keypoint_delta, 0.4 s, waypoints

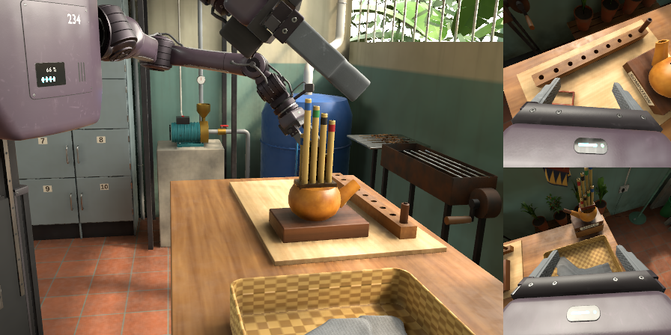R 85 30 446, 76 65 -6, -8 -1 -100, 110. L 181 280 1277, 60 77 -23, -36 0 -93, 101. Base. Camera 431, 0 26 97, 100 -1 0

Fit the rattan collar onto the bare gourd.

R500500500500499500500500500 L513579576501501501501500501 B500500500
